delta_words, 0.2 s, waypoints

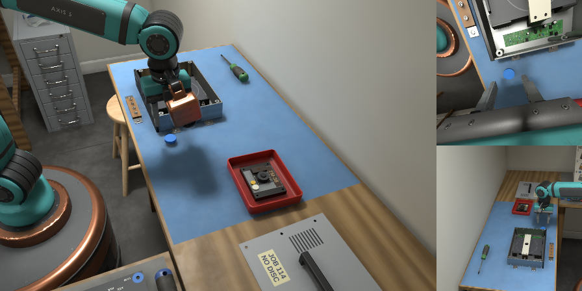R -112 554 714, 0 100 1, 92 0 38, 52. Camera 633, 2 67 74, 100 -3 0

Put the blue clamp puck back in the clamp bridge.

R down 22 near 4 tipaway 0
